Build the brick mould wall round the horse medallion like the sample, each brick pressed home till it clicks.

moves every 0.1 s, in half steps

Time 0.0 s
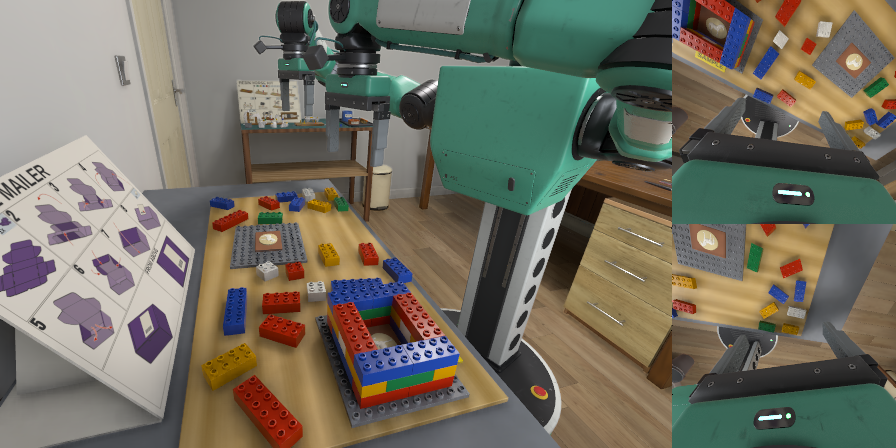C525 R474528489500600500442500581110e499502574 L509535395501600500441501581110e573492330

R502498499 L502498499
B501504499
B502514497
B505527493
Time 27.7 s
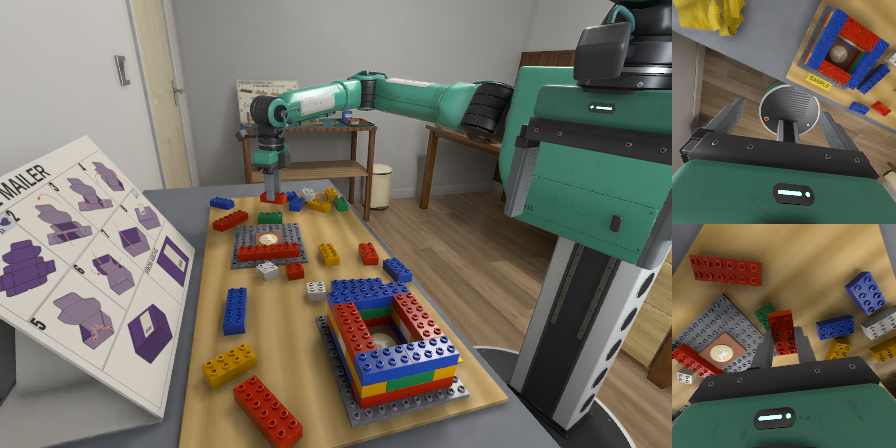C525 R461580463499600501526499597030e525515529 L558535322501600500450501586110e619497256

R527500432500460500500
R527504432500460500500
R524508437500462500500
R519518451500468500500
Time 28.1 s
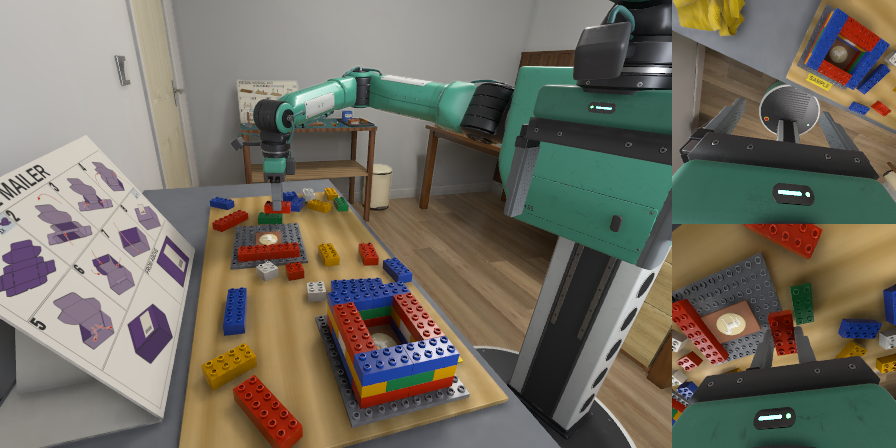C525 R466581448499600501493499600030e519512523 L558535322501600500450501586110e619497256

R515524464500474500500e478488474
R510526481498484500500
R505522493
R504514501500500500500
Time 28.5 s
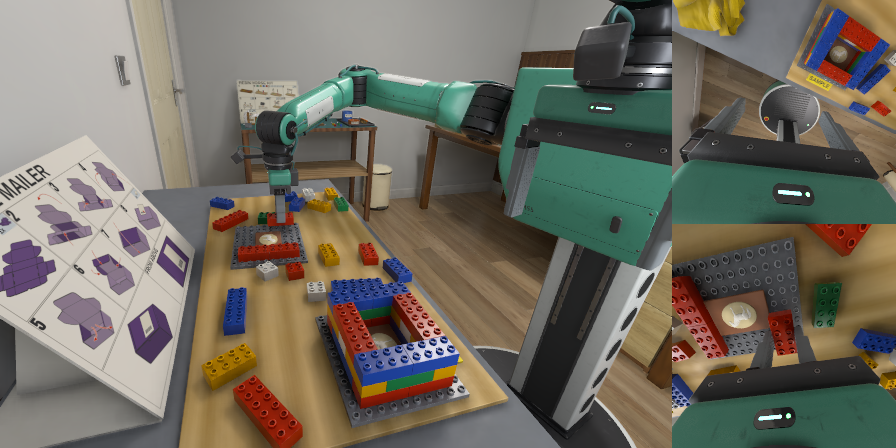C525 R468586443499600500480499598030e517512520 L558535322501600500450501586110e619497256

R502502500
hold
hold
R502504498
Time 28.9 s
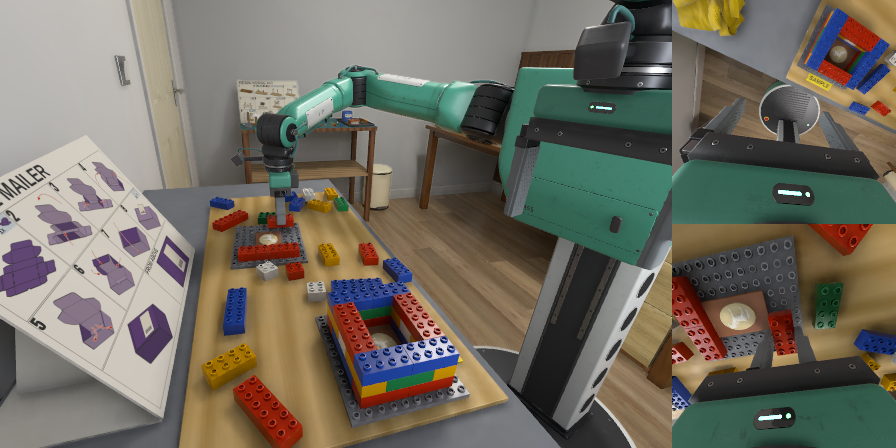C525 R468587443499600501481499598030e516512519 L558535322501600500450501586110e619497256

R502510498
R502514498
R502514500
R502508500
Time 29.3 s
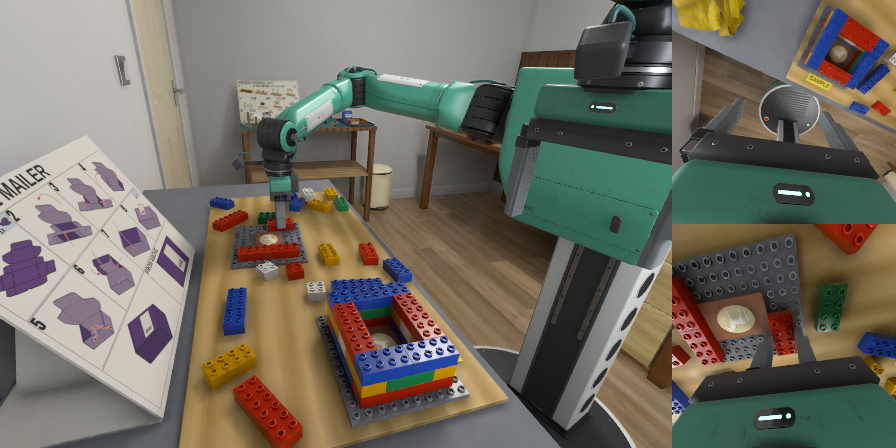C525 R468589443499600501481499598030e516512519 L558535322501600500450501586110e619497256

hold
hold
R502500500
R502492500
hold
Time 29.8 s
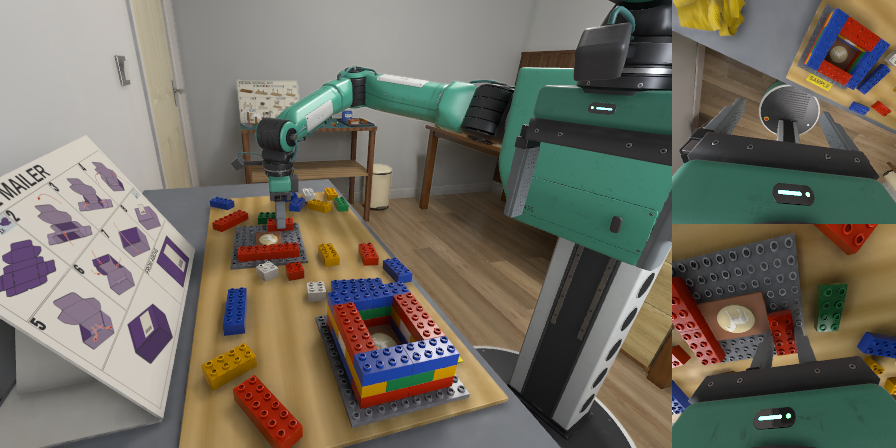C525 R468589443499600501481499598030e516512519 L558535322501600500450501586110e619497256

hold
R502502500
R502510500
hold
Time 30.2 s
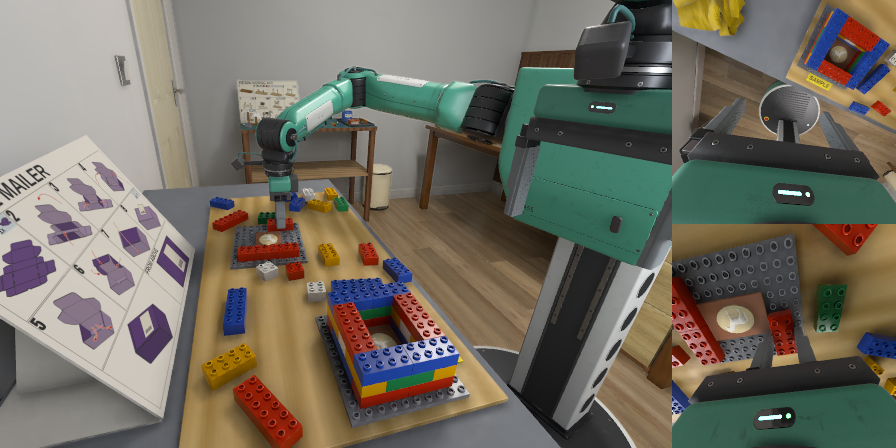C525 R467590443499600501481499598030e516512519 L558535322501600500450501586110e619497256

R502504498
hold
hold
R502520500
R502532500
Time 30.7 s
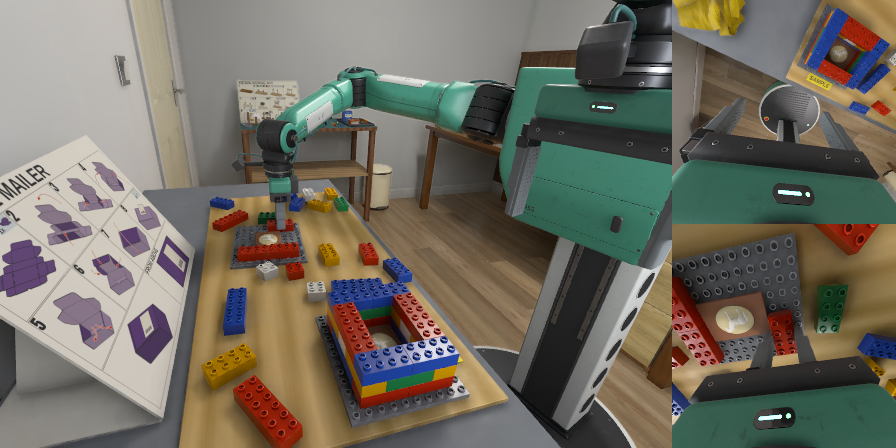C525 R467590443499600501481499598030e516512519 L558535322501600500450501586110e619497256

R502536500
R502540500
hold
R504538501
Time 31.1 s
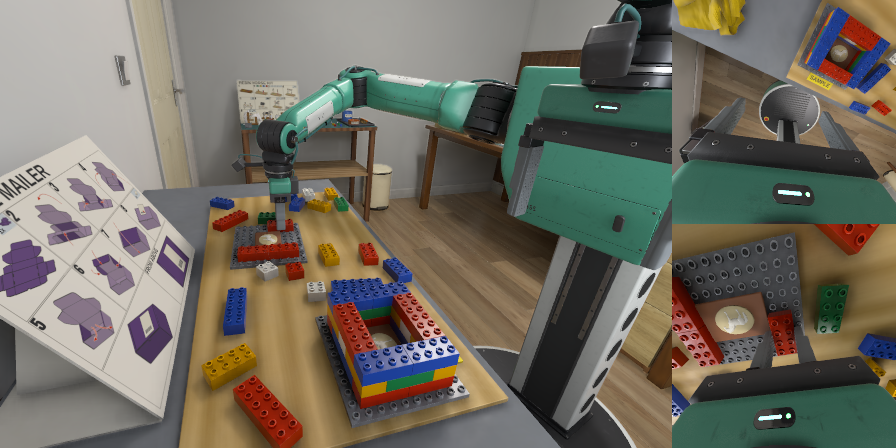C525 R467590443499600501481499598030e515513518 L558535322501600500450501586110e619497256

R504522501
R504506501
R504502501
hold
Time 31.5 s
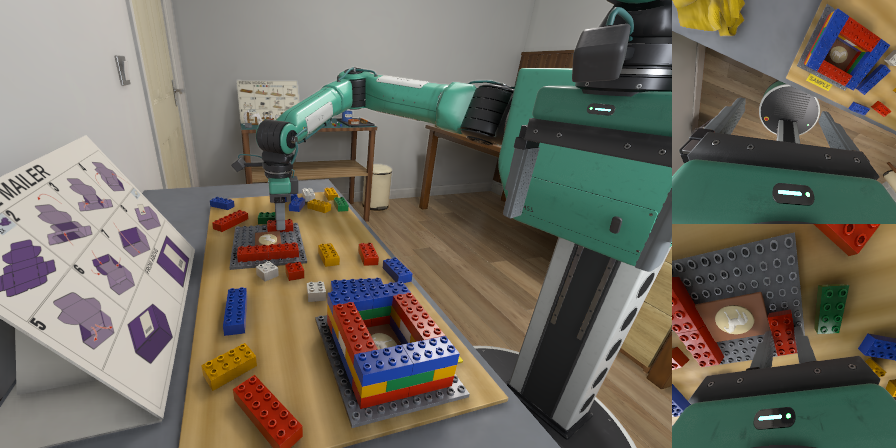C525 R467590443499600501481499598030e516513519 L558535322501600500450501586110e619497256

R504500501
hold
R504500501500498500516
hold
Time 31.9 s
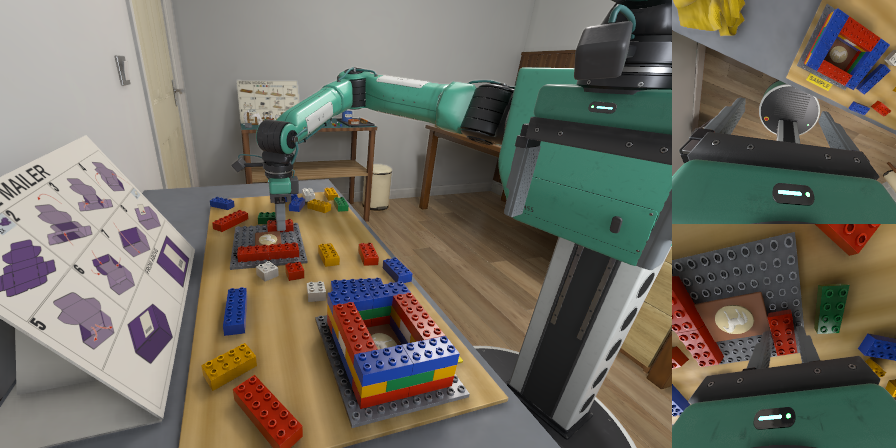C525 R467591443499600501480499598036e516513519 L558535322501600500450501586110e619497256

hold
R502498498
hold
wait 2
R502480498
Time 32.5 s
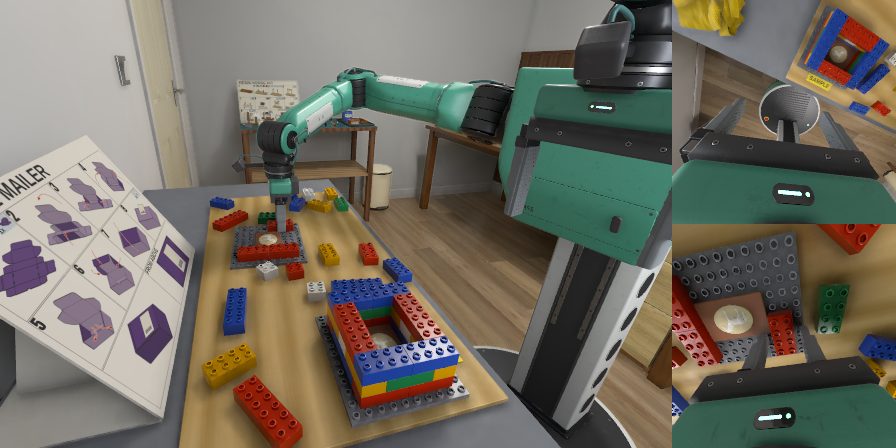C525 R468591443499600501480499598046e516513519 L558535322501600500450501586110e619497256

R505462493
R524448470500502500500e494478491
R543444443500504500500e482472474
R557458421500504500500e471470458
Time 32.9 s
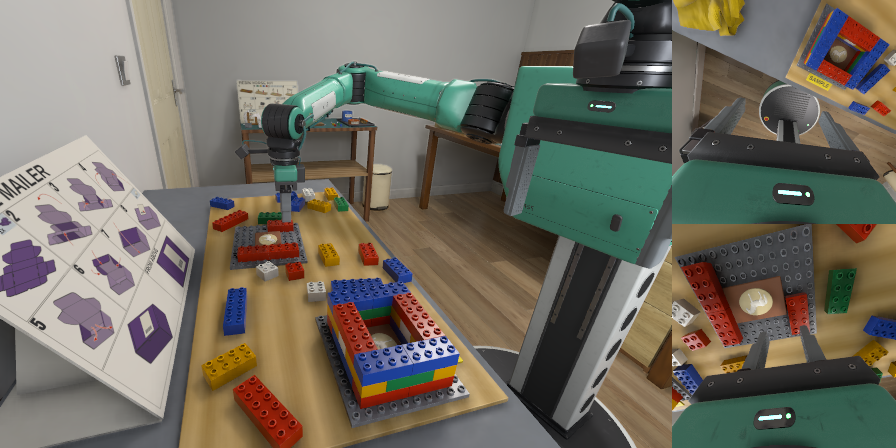C525 R473580435499600501482499598046e515509517 L558535322501600500450501586110e619496256

R565480412
R568492405500504498500
R571496403
R570496405498504500500e460474421
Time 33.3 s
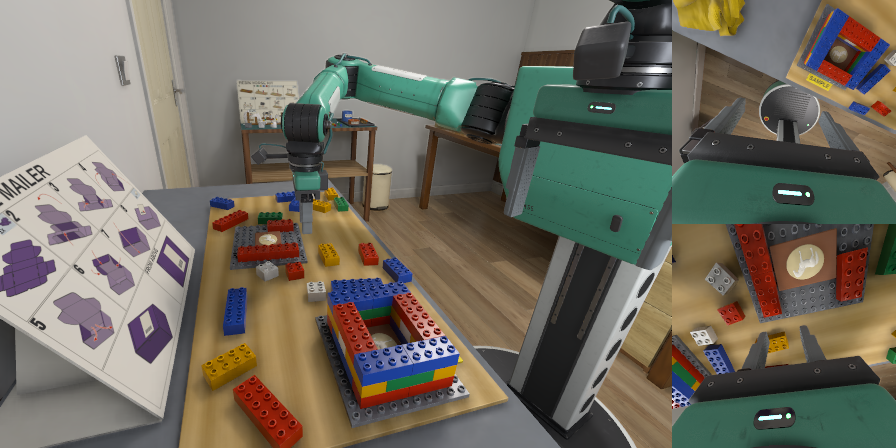C525 R487579415499600501484499599046e507505505 L558535322501600500450501586110e619497256

R570496407e463474416
R570496405498504500500e462478406
R570498405e465482402
R568502409500504500500e469482401
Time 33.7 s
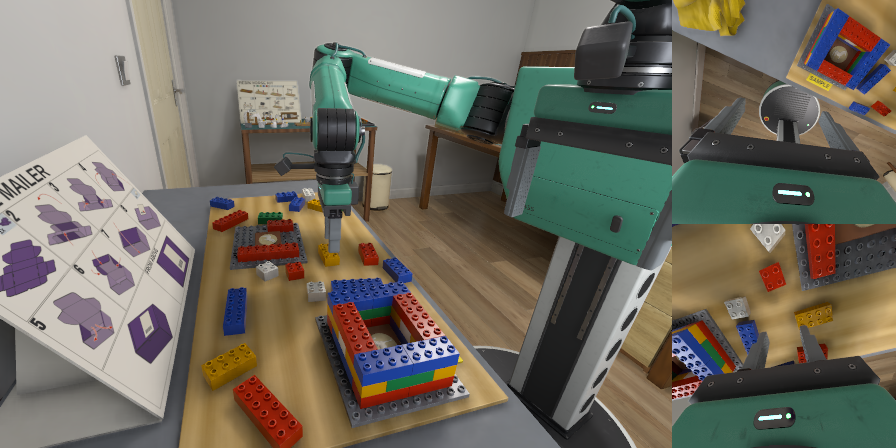C525 R499579397499600501486499599046e499500487 L558535322501600500450501586110e619497256

R567506411e473490393
R555518425498502500500e480500411
R540530446498502500500
R521532473
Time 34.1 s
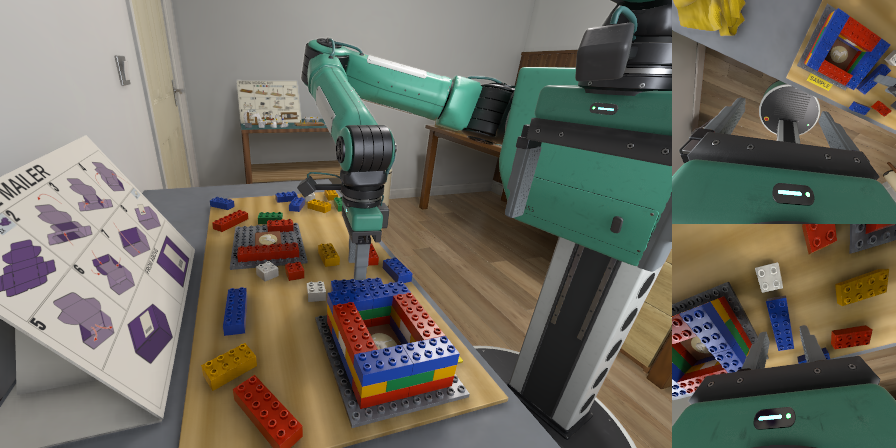C525 R511583381499600501488499599046e495499467 L558535322501600500450501586110e619497256

R507526493
R502514502
hold
hold
hold
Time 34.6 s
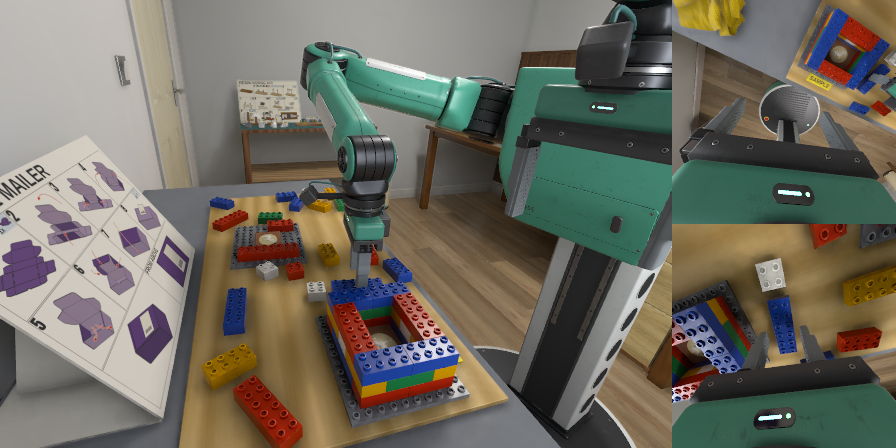C525 R511586380499600500488499599046e494500466 L558535322501600500450501586110e619497256

hold
R500500502
hold
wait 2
R502514502
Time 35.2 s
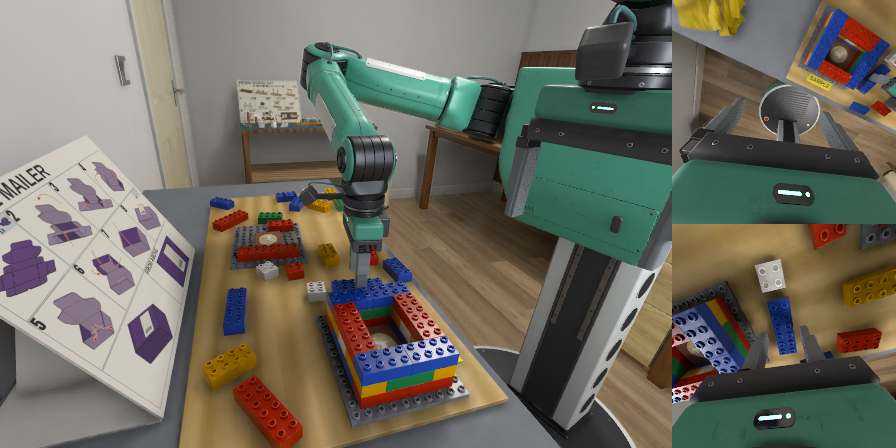C525 R511586380499600500488500599046e494501466 L558535322501600500450501586110e619497256

R502528502
R502528500
R500518500500500500460
R502510500500500500460
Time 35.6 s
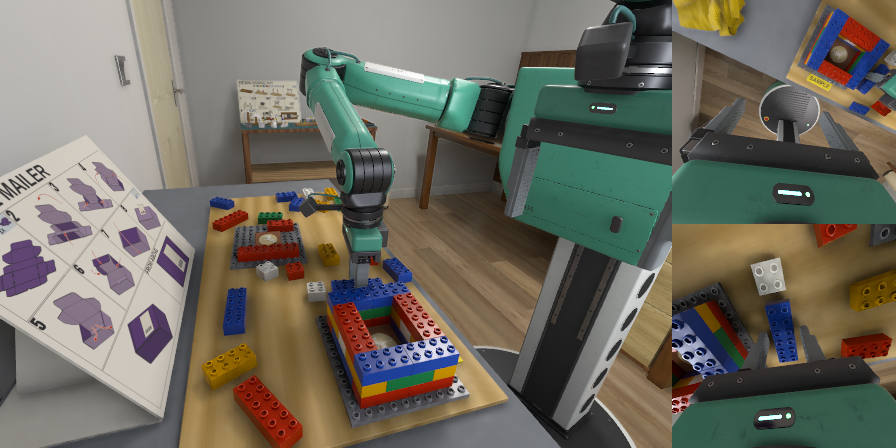C525 R511592380499600500489499599046e494504465 L558535322501600500450501586110e619497256

R502504502500500500460
R502502502500500500469
hold
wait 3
R502486502
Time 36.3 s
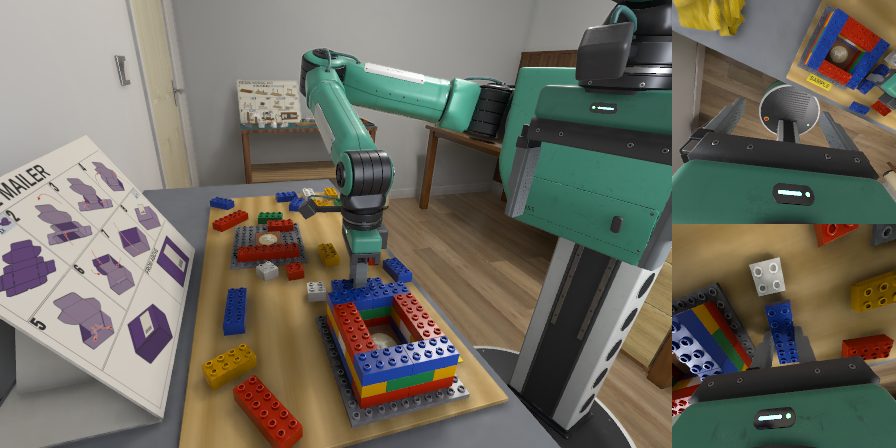C525 R511592381499600501489499599030e494504465 L558535322501600500450501586110e619497256

R501468504500504500500
R494454511500516500500e507474518
R486454520500528502500
R478460529500536502500
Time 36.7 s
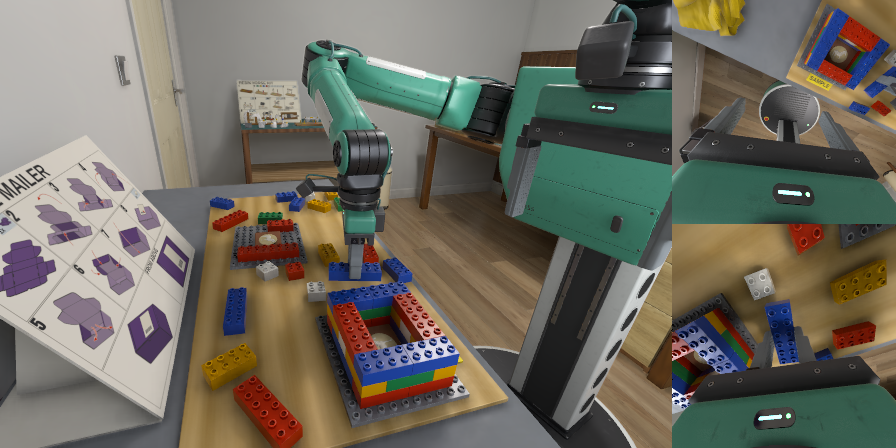C525 R509583383499600500503500600030e495499469 L558535322501600500450501586110e619497256

R473468538500538502500
R470476543500538500500
R467484545500538500500
R465490544502538502500
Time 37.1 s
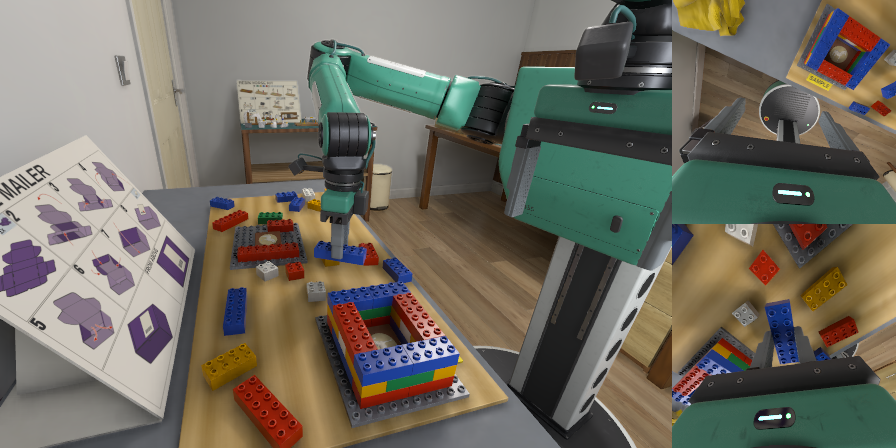C525 R503579391499600500527500596030e498499480 L558535322501600500450501586110e619497256

R465492546502538502500e513496539
R465492546502538502500
R465492546502538502500
R465494544502538502500
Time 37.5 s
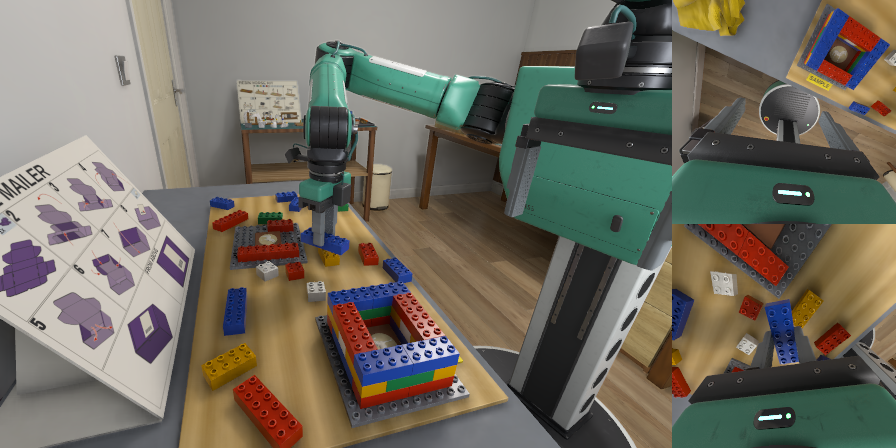C525 R495578401498600502553500585030e501498489 L558535322501600500450501586110e619497256

R465494546502538502500
R465494546502538500500
R465494546500538500500
R465494546502538502500e515500529
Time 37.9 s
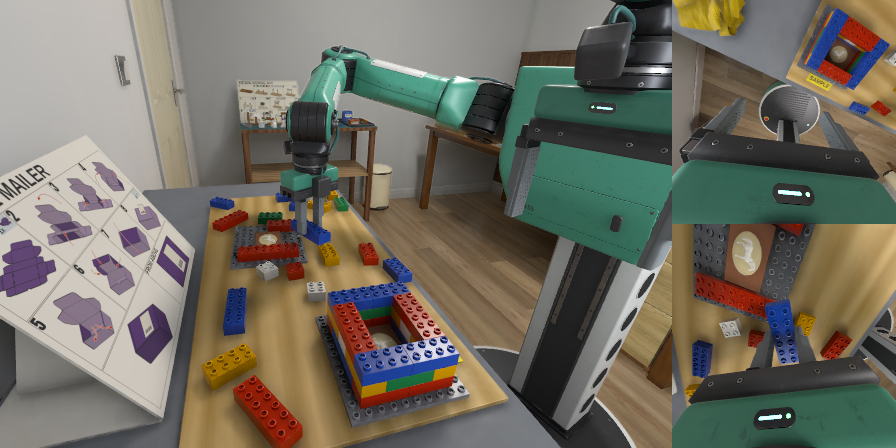C525 R487577412498600503577500564030e504501498 L558535322501600500450501586110e619497256

R467494547502538502500
R467492545502538502500
R465496544502538500500
R465502544502538500500
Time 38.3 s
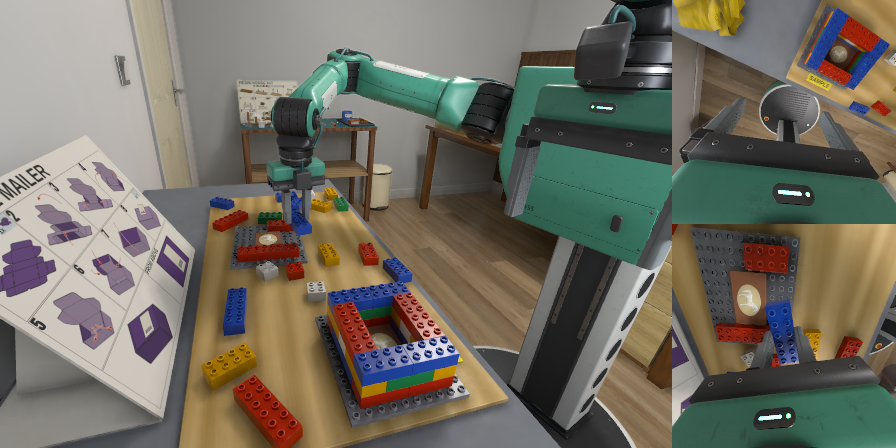C525 R479577422499600505592499540030e507502505 L558535322501600500450501586110e619497256

R470508543502536500500
R477516534502530502500
R485522524502524502500
R494524511500514500500
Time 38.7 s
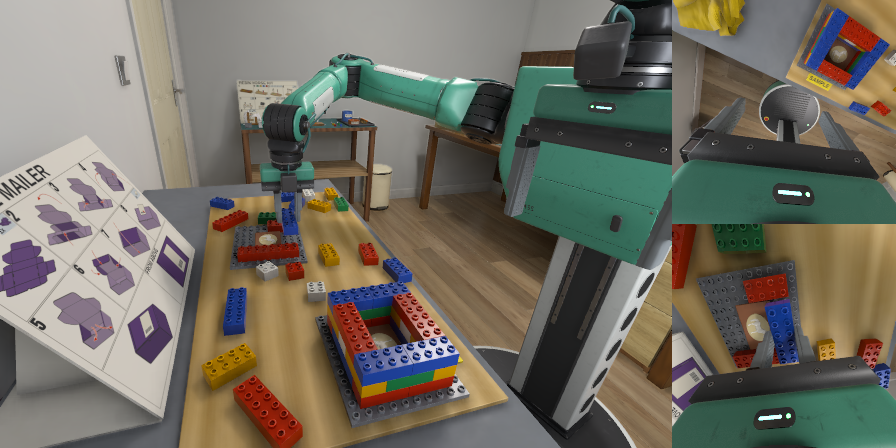C525 R475580428499600506598500521030e509504509 L558535322501600500450501586110e619497256

R500522502500506500500
R500512498
hold
hold
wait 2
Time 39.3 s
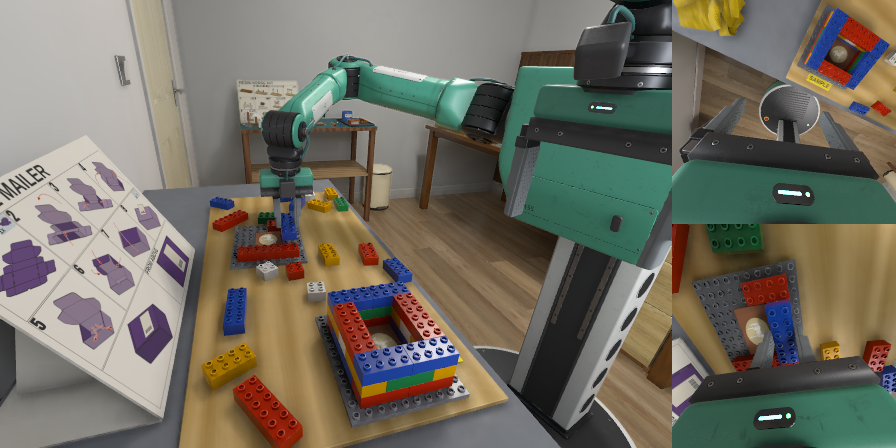C525 R474583428499600506598500519030e509505508 L558535322501600500450501586110e619497256

hold
R504496499
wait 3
R502506500
R502514500
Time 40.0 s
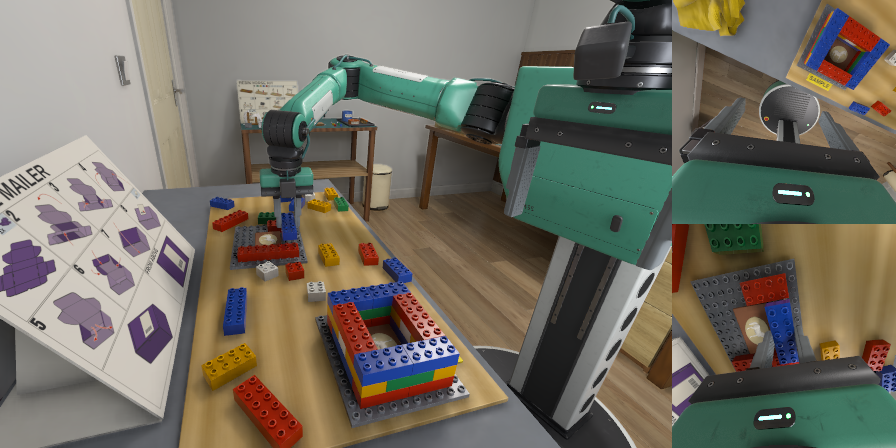C525 R474584428499600506598500519030e509506508 L558535322501600500450501586110e619497256

R502514498
R503510496e494496489
R503510496494500499500
R502514498488500498500
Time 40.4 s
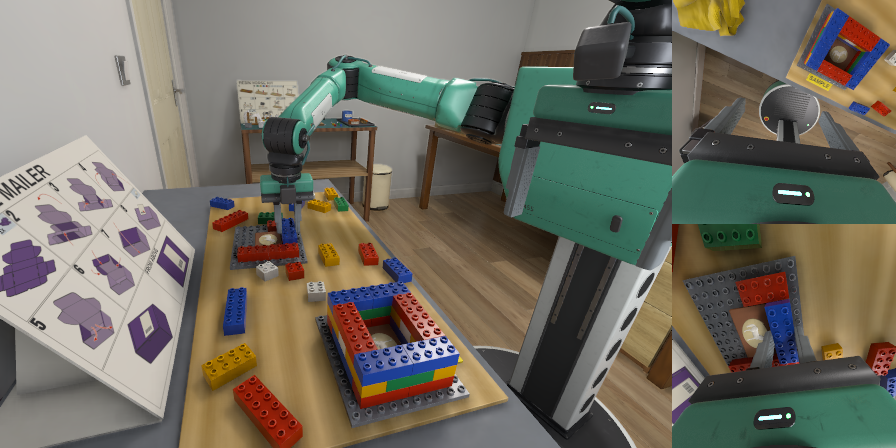C525 R474587428499600505598500519030e508506508 L558535322501600500450501586110e619497256

R504518503490500498500
R504520503
R502512500
hold
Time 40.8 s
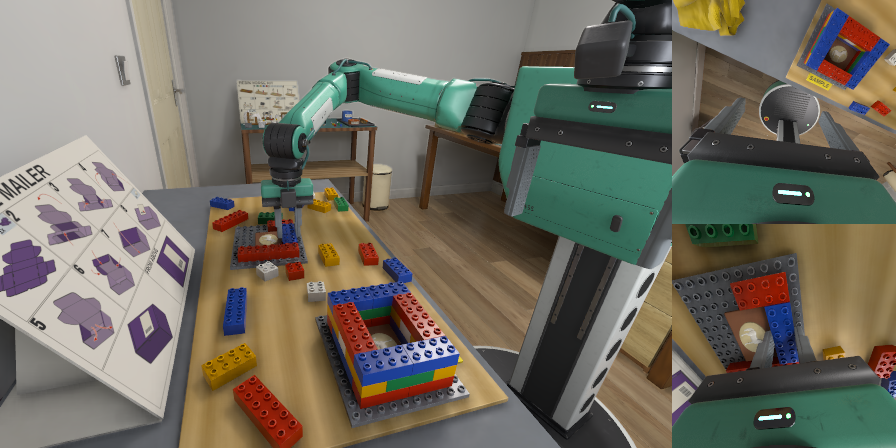C525 R474590428500600500598500519030e509508509 L558535322501600500450501586110e619497256

hold
hold
R502522498
R502538498e491526492
R502544500e493528495
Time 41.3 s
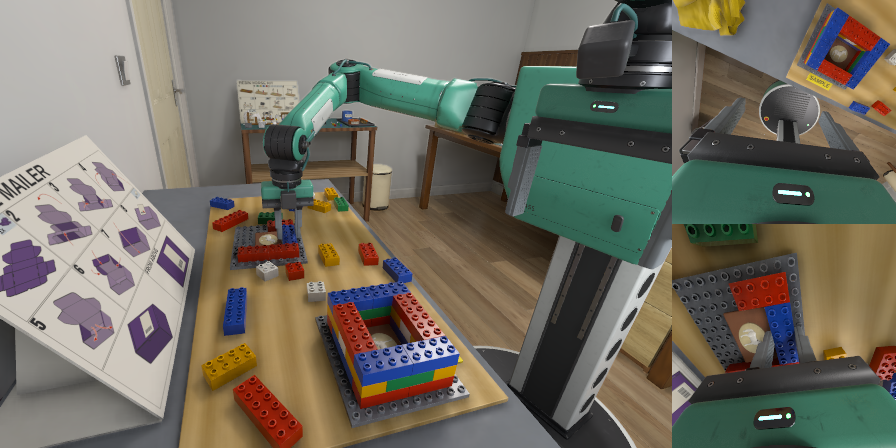C525 R474591428500600501598500519030e509509509 L558535322501600500450501586110e619497256

R502546500e494524497
R502548502e495516495
R502544502
R502526502
